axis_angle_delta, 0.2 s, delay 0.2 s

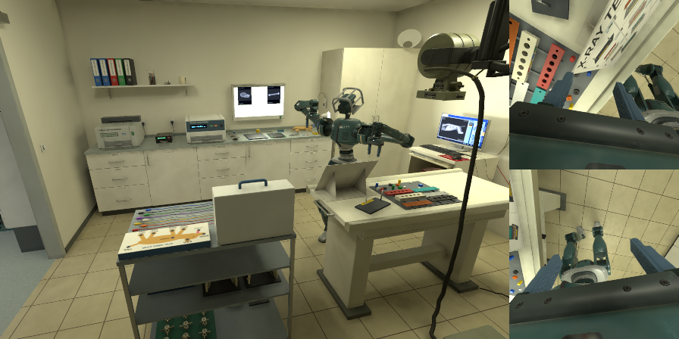R 319 -149 430, 0 0 -100, 0 -100 0, 110. L 290 420 306, -1 0 -100, -11 -99 1, 65. Base. Camera 2153 1372 876, -58 -74 -34, -79 62 -1

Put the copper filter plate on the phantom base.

right position: 0.0 0.0 0.0
left position: -1.3 2.0 -0.2
base: 0.0 0.0 0.0
